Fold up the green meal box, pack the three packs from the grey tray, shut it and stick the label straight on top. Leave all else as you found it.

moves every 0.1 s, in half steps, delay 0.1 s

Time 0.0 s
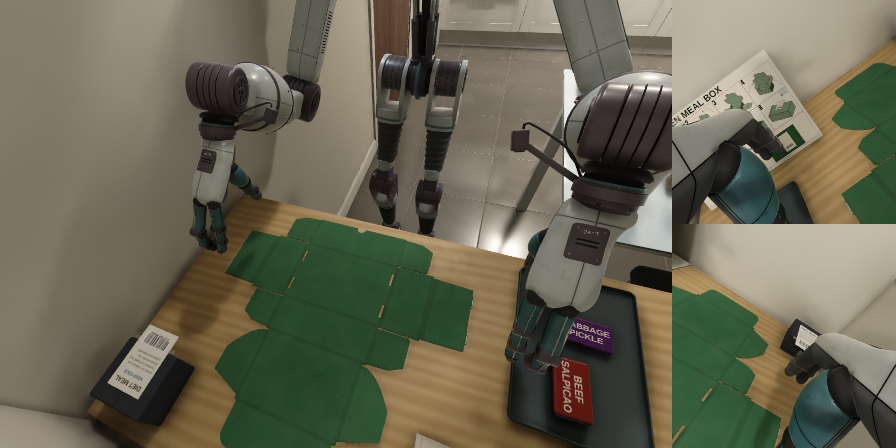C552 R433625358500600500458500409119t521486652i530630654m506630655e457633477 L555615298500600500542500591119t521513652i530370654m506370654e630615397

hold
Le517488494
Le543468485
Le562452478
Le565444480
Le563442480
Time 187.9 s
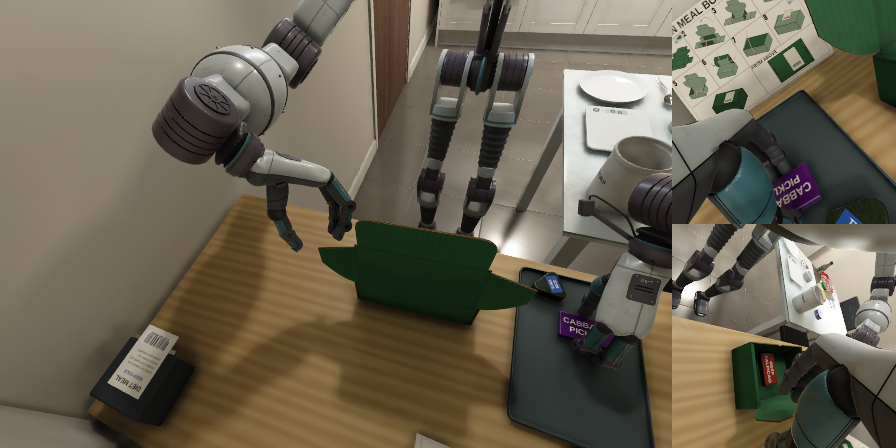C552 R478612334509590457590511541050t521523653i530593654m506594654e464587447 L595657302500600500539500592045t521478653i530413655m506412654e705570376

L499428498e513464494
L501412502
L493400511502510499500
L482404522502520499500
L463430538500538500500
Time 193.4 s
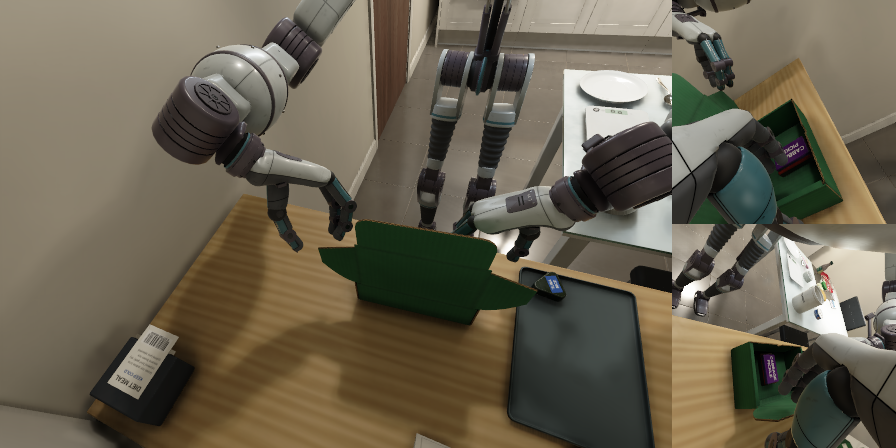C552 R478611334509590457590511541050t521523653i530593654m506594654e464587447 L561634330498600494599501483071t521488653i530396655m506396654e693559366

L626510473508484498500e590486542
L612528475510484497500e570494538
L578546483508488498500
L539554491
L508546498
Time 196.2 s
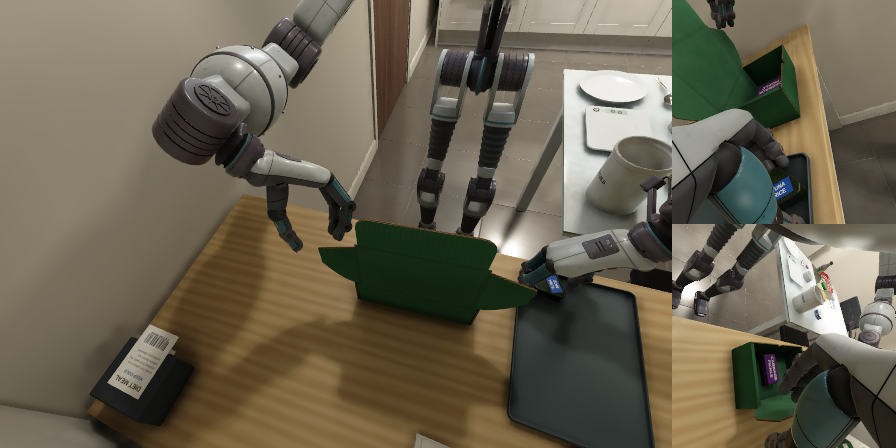C552 R478611334509590457590511541050t521523653i530593654m506594654e464587447 L589657325500600500600500500058t521481653i530403655m506402654e706565375

Lt500490500i500511500m500512500
Lt500491500i500506500m500507500
Lt500500499i500501499m500500499
Lt500495499i500503499m501501499
Lt501491498i500506498m501503498
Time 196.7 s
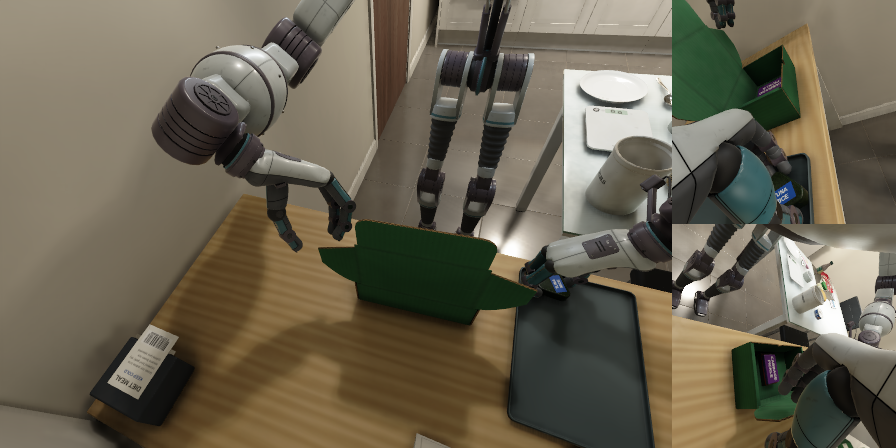C552 R478611334509590457590511541050t521523653i530593654m506594654e464587447 L589657325500600500600500500044t521475653i530412655m505409655e706565375

Lt501489498i500507499
L500502500t501489498i500508499m500506499
hold
L500504500
L500506500
hold
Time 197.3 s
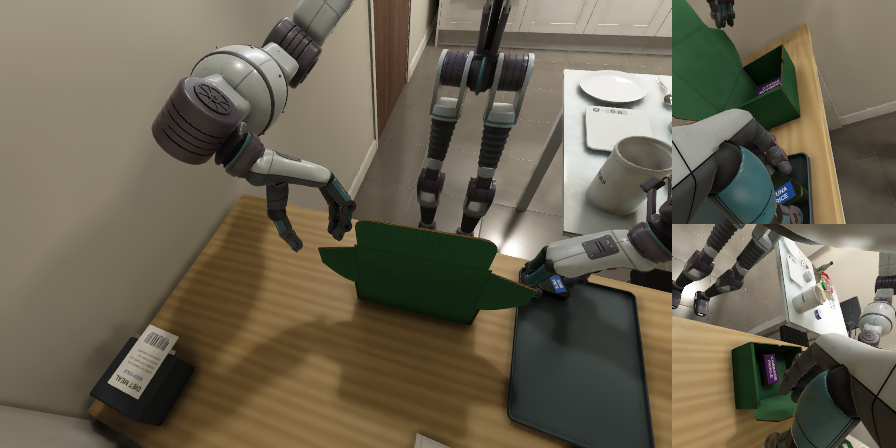C552 R478611334509590457590511541050t521523653i530593654m506594654e464587447 L589657325500600500600500500042t522474653i530414655m505410654e706565375

hold
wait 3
L502482499
L502456499
L500424500
L496406501e516458497
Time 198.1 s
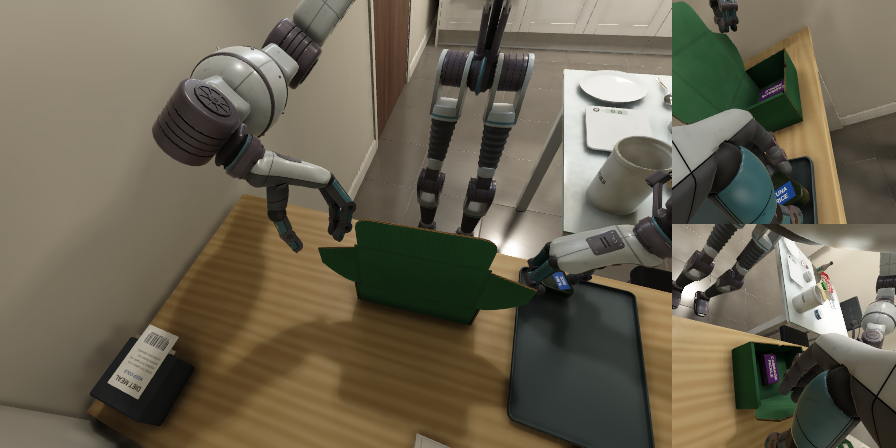C552 R478611334509590457590511541050t521523653i530593654m506594654e464587447 L589650325500600500600500500042t522474653i531414655m505410655e708562375

L478400504498498501500e505456490
L450406508496496501500
L408440519494494502500
L374474525494490502500
L355496530496490501500e404516451
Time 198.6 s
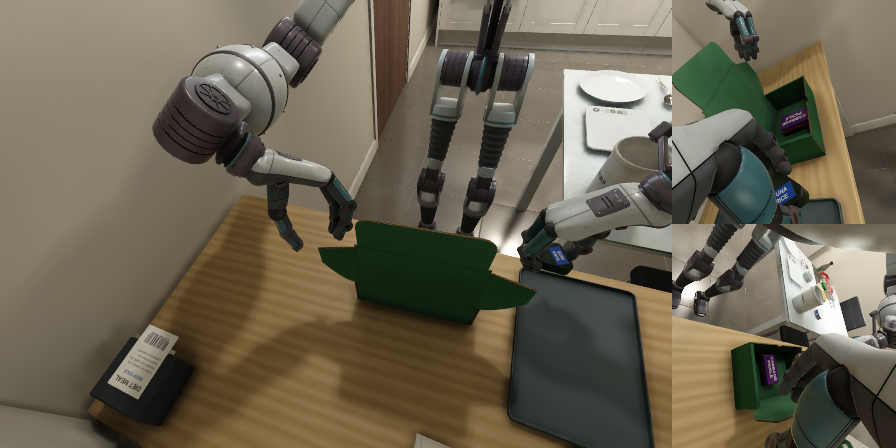C552 R478611334509590457590511541050t521523653i530593654m506594654e464587447 L573632328499600496600501504042t522474653i531414655m505410655e702557370

L350498530496492501500e392516451
L350498530500496500500e383516456
L355500532504498499500e374520460
L360504529506500498500e374518469
L373514527506500498500e381520477
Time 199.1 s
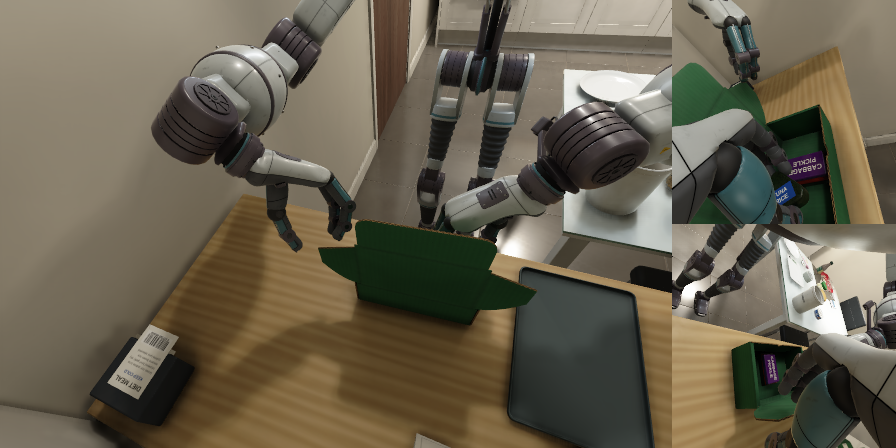C552 R478611334509590457590511541050t521523653i530593654m506594654e464587447 L537632336500600498600500508042t522474653i531414655m505410655e672561359

L413544517e416530491
L457572509501500502500e456540505
L492582502e484542511
L502562499e495530510
L504546499
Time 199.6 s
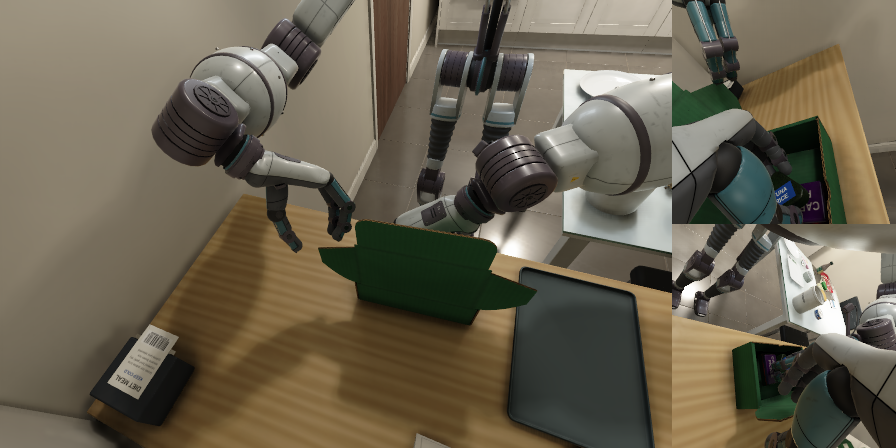C552 R478611334509590457590511541050t521523653i530593654m506594654e464587447 L525645338500600500600500508042t522474653i531414655m505410655e660568359

L501536502
L499522502
hold
hold
hold
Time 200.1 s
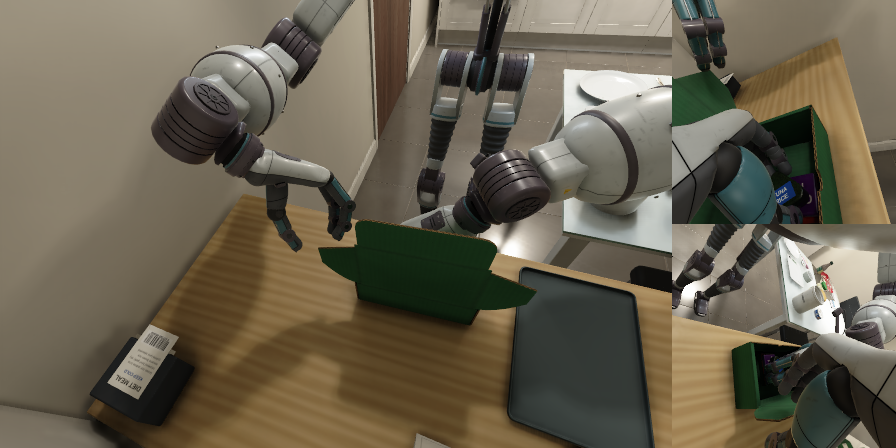C552 R478611334509590457590511541050t521523653i530593654m506594654e464587447 L525650338500600500600500508042t522475653i531414655m505410654e659571360

hold
L500500500
hold
R500498500
hold
R500496500 L500500500
hold
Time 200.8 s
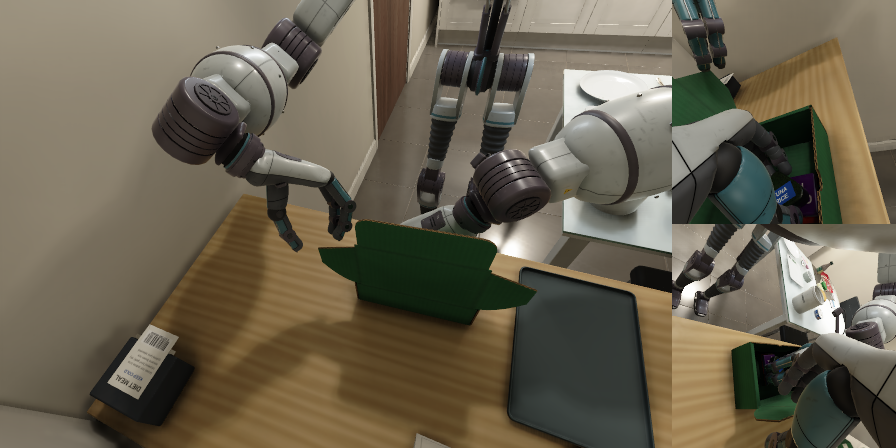C552 R478611334509590457590511541050t521523653i530593654m506594654e464587447 L525650338500600500600500508042t522474653i531414655m505410655e659571360

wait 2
Lt500492499i499504499m501504499
Lt500498500i500501500m500501500
Lt500501500i500499500m500499500
hold
Lt500501500i500499500m500499500
Lt500501500i500499500m500499500
Lt500503500i500496500m500496500
Lt500507500i500489500m500492500
Li499489500
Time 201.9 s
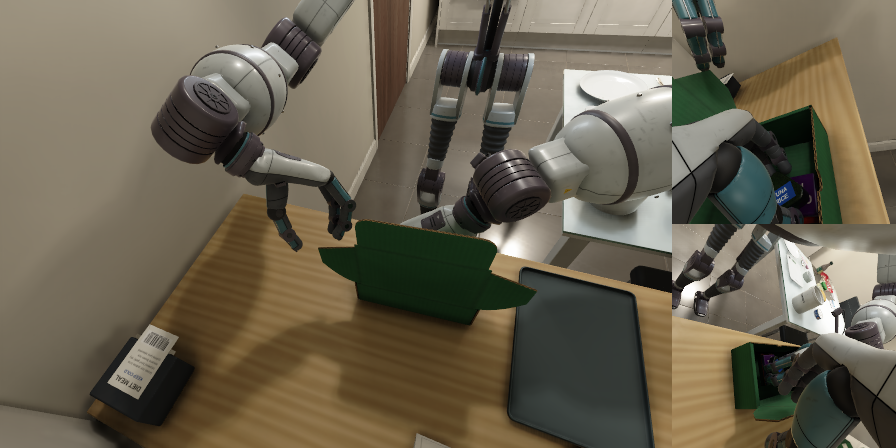C552 R478611334509590457590511541050t521523653i530593654m506594654e464587447 L525650338500600500600500508049t522478653i531410655m505407655e659571360

Lt500504500i499493500m500496500
Lt500501500
hold
Lt500499500m501501500
hold
L500496500
L502476499
L502450499
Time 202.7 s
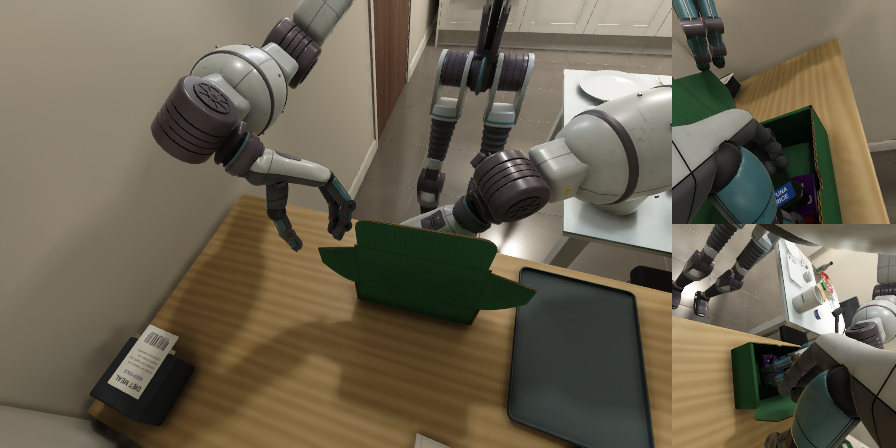C552 R478611334509590457590511541050t521523653i530593654m506594654e464587447 L525648338500600500600500508060t522482653i530402655m506402655e660570360

L504418499500494500500
R500500500 L505398503499486502500
L512384505497470503500e537450491
L515386508495454506500e540456494
L515388508494446508500
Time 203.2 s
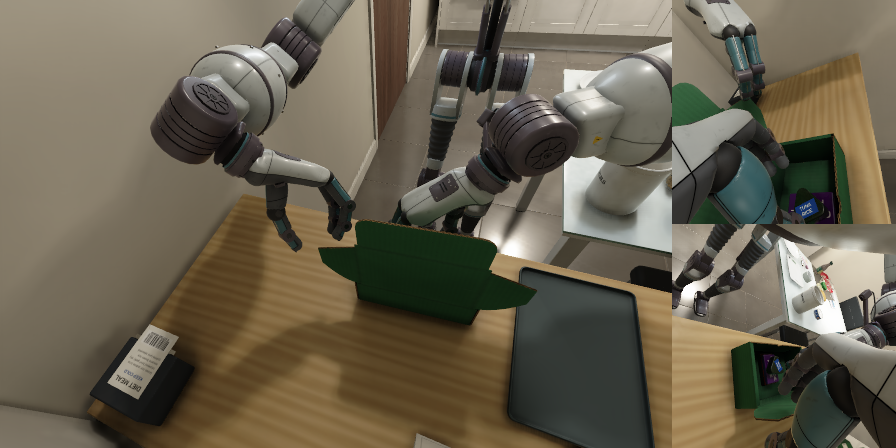C552 R478611334509590457590511541050t521523653i530593654m506594654e464587447 L527623339497600497596503527060t522482653i530402655m506402655e667560358

L512394507494444508500
L506398500494442508500
L498402494492442507500
L491408490492442507500e461478487
L485410486492444507500e447472484
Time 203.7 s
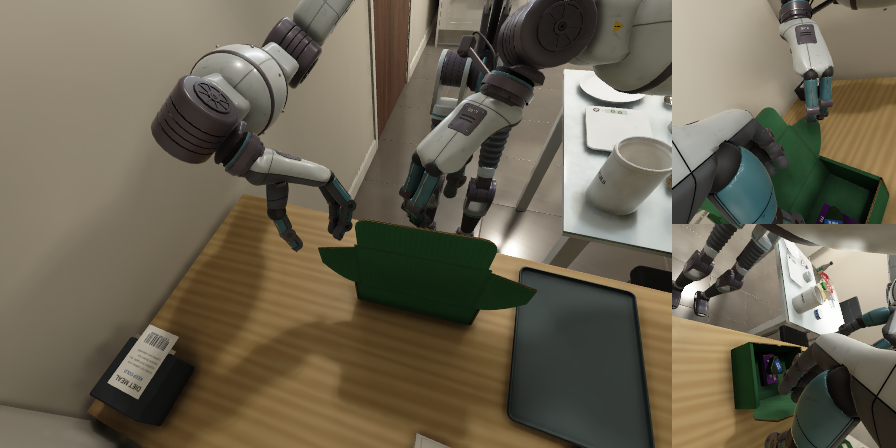C552 R478611334509590457590511541050t521523653i530593654m506594654e464587447 L528598338492599489571513569060t522482653i530402655m506402655e666556356

L481414478493444506500e435472484
L478422467493446506500e425474485
L471444438493454504500e426478489
L467468416494464502500e433482491
L471486415496476501500e446488495
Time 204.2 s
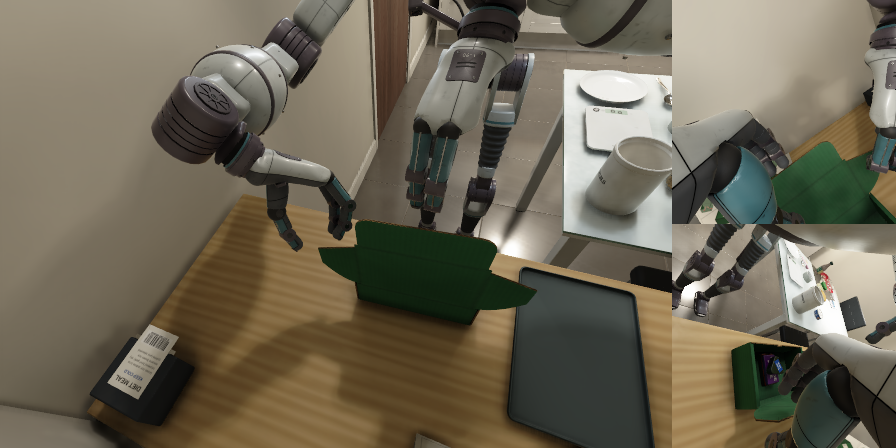C552 R478611334509590457590511541050t521523653i530593654m506594654e464587447 L522581326493598482536520591060t522482653i530402655m506402655e651550353

L478496433498484501500e462494499
L489500464
hold
L500502500
hold
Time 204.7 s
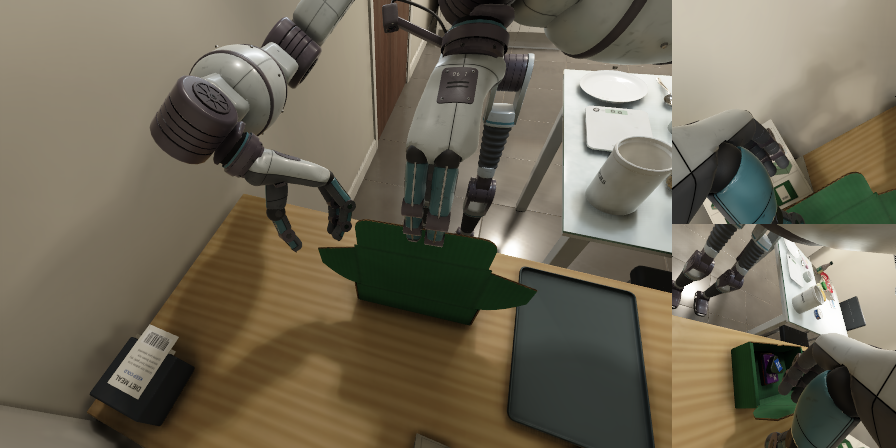C552 R478611334509590457590511541050t521523653i530593654m506594654e464587447 L520580317494598481529520593060t522482653i530402655m506402655e646549353

hold
hold
L498502501
L498502501
hold
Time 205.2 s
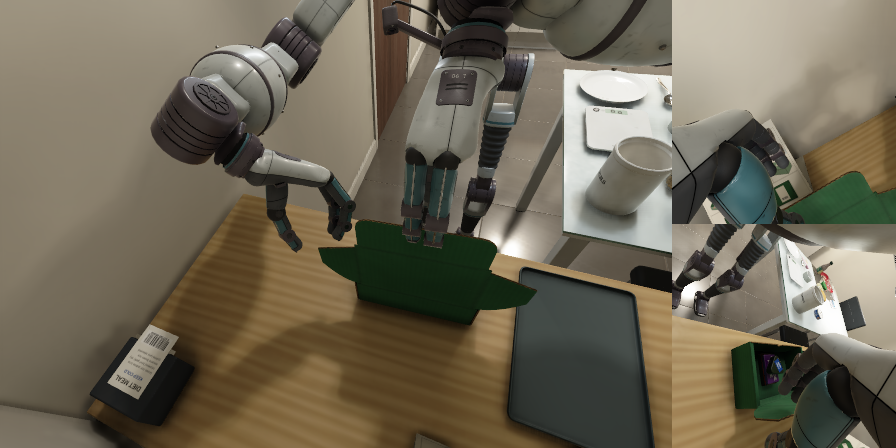C552 R478611334509590457590511541050t521523653i530593654m506594654e464587447 L519581317494598480530521593060t522482653i530402655m506402655e646549353

hold
L500502500m500501500
L500514500t500496500i500504500m500504500
L500528500t500495500i500505500m500505500
L500538500i500505500m500505500
L500538500t500496500i500506500m500505500
